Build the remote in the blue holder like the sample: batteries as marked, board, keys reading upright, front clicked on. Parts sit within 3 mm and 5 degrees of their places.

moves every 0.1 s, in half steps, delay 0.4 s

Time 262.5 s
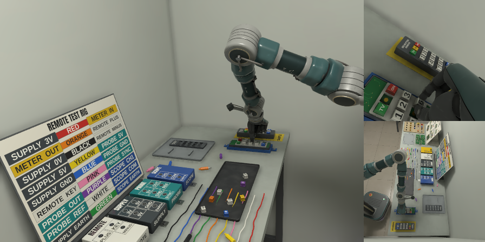C519 R568631553493600506545497589001t515534624i516557625m507545563r490542556l478542551e546521478

Rt500499500i500501500r500499500
Ri499501500r500499500
Rt500498500i499502500
Rt500498500
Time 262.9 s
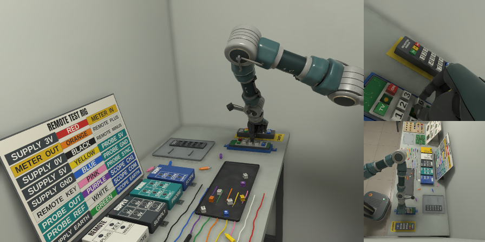C519 R568631553493600507545497589001t515534624i516557625m507545563r490542556l478542551e546521478

Rt500496500i500503500
Rt500498500i500504500m500500502r500500502l500499501
Rm500498504r500500504l500499503
Rm500497505r500497504l501498506
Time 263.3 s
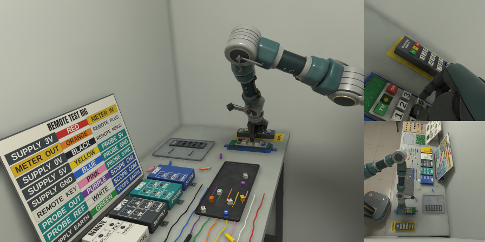C519 R568631553493600507545497589004t515533624i516559626m507545563r490542556l478542550e546521478

R502498499m500498505r500499506l501499504
R502488499m500499504r500500504
R502476499498502501500m500502505r500501503l500500502
R497464490498508501500r500500502
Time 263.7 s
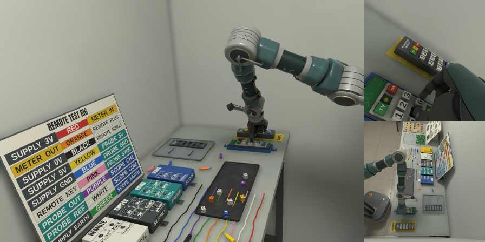C519 R568631553493600507545497589009t515530624i516563626m507544565r490542558l478541552e546521478

R489460478500514500500m500501503r500500502
R471462449499520498500r500500502l500500502
R454472422499524498500e503498397
R440480396499526498500e505512376
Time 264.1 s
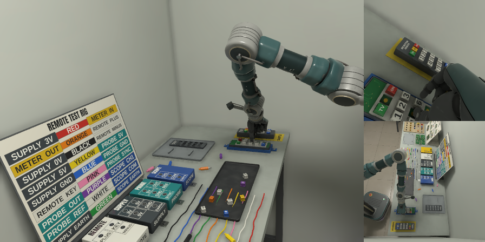C519 R568629553493600506545498589008t515530624i516564626m507542571r490541563l478540556e547518478

R431486380497526500500l501499501e511518371
R426488373496526498500e521516382
R426492373496526498500e524518399
R427496375496528498500e524520416
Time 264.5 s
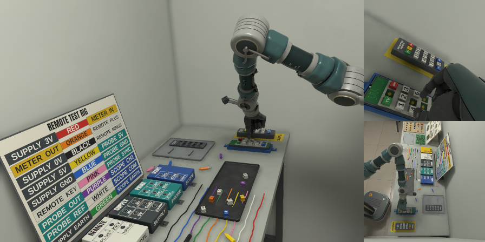C519 R563622545494600506556498583009t515530624i516564626m507543574r490541566l478540559e549514464

R427498375496528501500e521522433
R426500373496526501500
R426500373496526501500
R426502373494528499500
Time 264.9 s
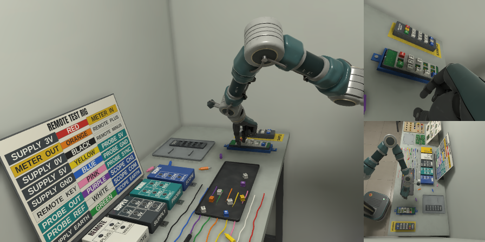C519 R548620520497600507570498571009t515530624i516564626m507543574r490541566l479539560e553517439

R427504375494528499500
R427506375496526501500
R427508375496526501500
R427510375496528501500
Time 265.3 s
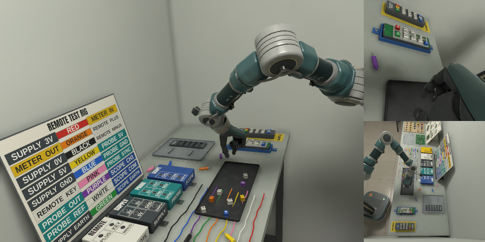C519 R533620495498600506582498557009t515530624i516564626m507543574r490541566l479539560e557522426

R428514379496528501500e471550514
R435518392495528504500e468550521
R445522409495526504500
R462526436497522502500
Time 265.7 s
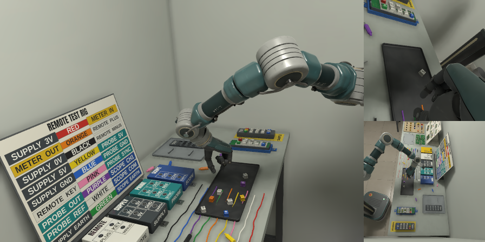C519 R519621470500600504591498541009t515530624i516564626m507543574r490541566l479539560e557529421

R476530460497516502500
R488520484497510502500
hold
hold
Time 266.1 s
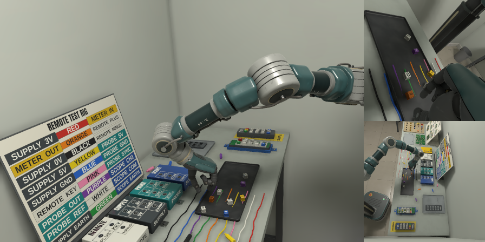C519 R506625447501600502597499524009t515530624i516564626m507543574r490541566l479539560e552539423

hold
hold
R516508498e505510489
R526516496e512514476
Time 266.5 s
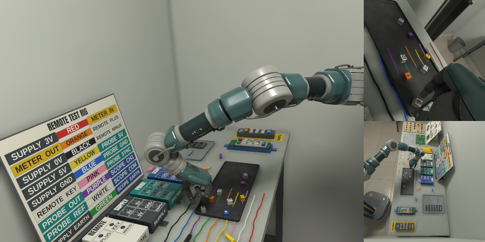C519 R502629442500600500599499516009t515530624i516564626m507543574r490541566l479539560e549544425

R525522494500498500500e509520479
R512520496
R503520500
R501518502
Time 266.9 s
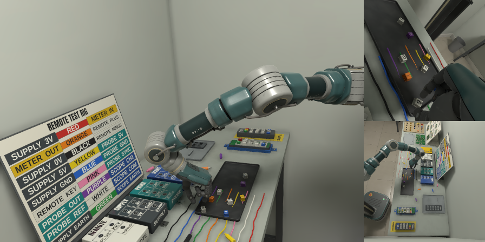C519 R503629442500600500599500516009t515530624i516563626m507543574r490541566l479539560e550544425

hold
hold
hold
hold
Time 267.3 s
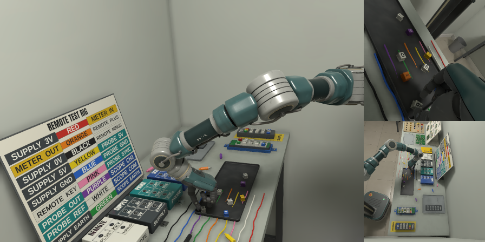C519 R505634441500600500599500517009t515530624i516564626m507543574r490541566l479539560e551547422

Rt500502500i500496500
Rt500504500i500494500
Ri500494500
Rt500504500i501494500
Rt499500500i500498499
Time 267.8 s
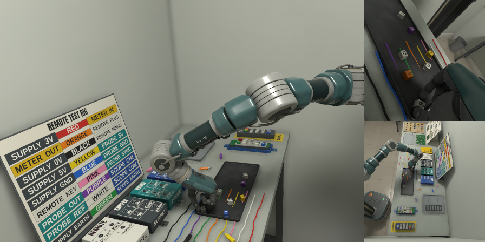C519 R505635441500600500599500517008t515530624i516564626m507543574r490541566l479539560e551548422

Rt500504499i501494498r500500499l500500499
Rt501510497i502490496m500500497r500500497l500500498
Rt502514496i502488496l501500497
R504496502m500500497r500500497
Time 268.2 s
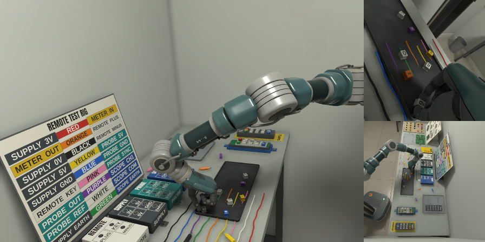C519 R505635441500600500599500517003t515533624i516558626m507543574r490541566l479539560e551548422

R504484502i502487496m500500497r500500497l501501497
R505468504i502487495m500500497r500500497
R514458517501490502500m500500497r500500497l500500498
R528458539506482501500m500500497r500500497l500500498
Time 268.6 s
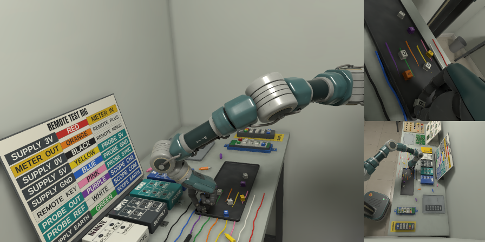C519 R505635441500600500599500517001t515534624i516556625m507543572r490540564l479539558e551548422

R548462574507476500500
R565466604507474500500m500500497r500501497l500501498
R576472620507474500500
R580478622507474500500e521460492
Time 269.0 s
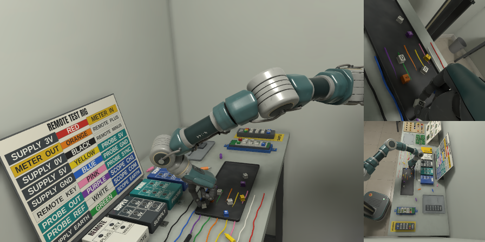C519 R506630442500600500598500519001t515534624i516556625m507543568r490540560l479540555e552544421

R578482622507474500500i502488496m500501498r499501499l500501499e514466499
R578486622508472501500e509470506
R579488623508472501500e503478510
R580490625508474501500t502513496r500502499
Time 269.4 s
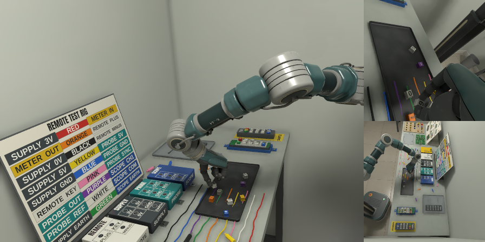C519 R517624461499600504594500535001t515534624i516556625m507544565r490541557l479541552e558535416

R580492625507474503500
R580494625507474503500
R580496625508474504500
R578496626510474503500
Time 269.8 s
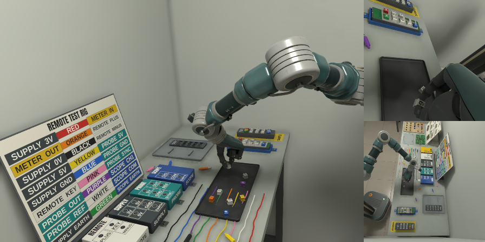C519 R533621485497600508585499552001t515534624i516556626m507545563r490542556l478541551e561528417

R579500623508474504500
R580502625508474504500
R581506626508474504500
R579510623508474504500
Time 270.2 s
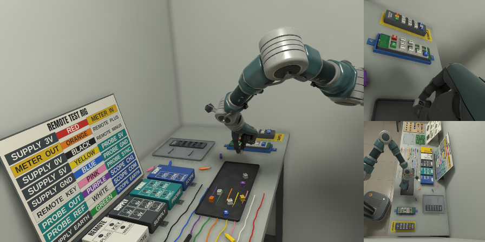C519 R548620509493599511575498567001t515534624i516556626m507545563r490543556l478542551e557523425

R565514601506474505500
R549518575506474505500
R533524545505478504500
R519528526505486504500
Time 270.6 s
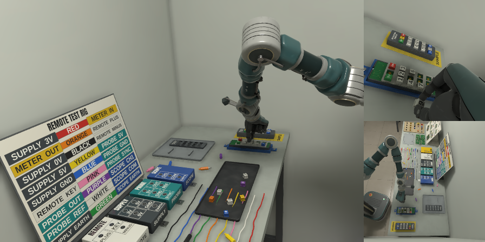C519 R563620534488598513561497579001t516534624i516556626m507545563r490543556l478542551e550516449

R507520510504494502500
hold
hold
hold
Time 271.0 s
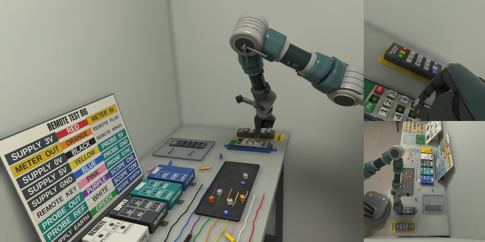C519 R573624550483598513547496588001t516534624i516556626m507545563r490543556l478542551e550514476

hold
R503506500502500499500
R503514500
R503518500502500499500
